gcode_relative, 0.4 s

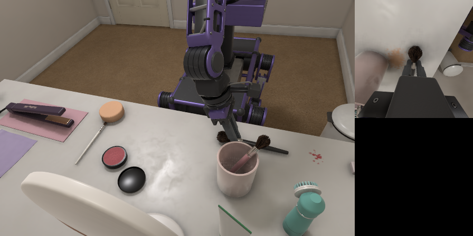R 580 171 16, 0 34 -94, -100 0 0, 14. Camera 967 204 512, -62 -31 -72, -34 93 -11

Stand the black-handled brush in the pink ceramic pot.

G91 G1 X7.6 Y-5.0 Z39.4 A-5.1 B-1.3 C3.4 S0.3
